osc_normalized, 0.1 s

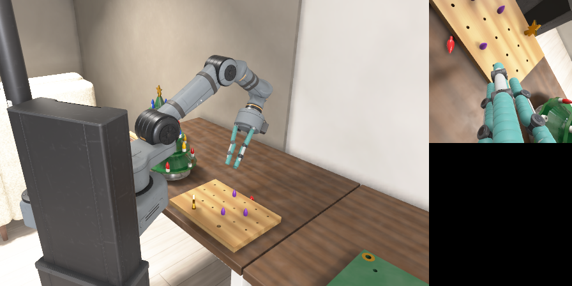R 433 -194 107, -67 11 -73, -71 18 68, 26. Base. Camera -592 -502 664, 85 32 -41, 36 -93 1

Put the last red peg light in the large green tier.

[-0.045, -0.080, -0.028, -0.162, 0.027, -0.092, 0.59, 0.000, 0.000, 0.000]
